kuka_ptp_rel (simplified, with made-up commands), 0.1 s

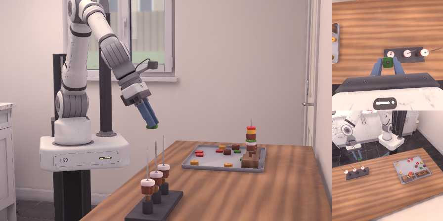R joints -11 23 98 34 45 107, 627 199 227, 22 44 -87, 89 -45 -1, 31. Torso joints 510. Base. Camera 1973 -102 432, -96 25 -12, 25 97 0

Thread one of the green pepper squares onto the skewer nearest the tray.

PTP_REL {A1 0.22, A2 0.35, A3 -0.62, A4 -0.24, A5 0.27, A6 0.42}
GRIP(29.5)
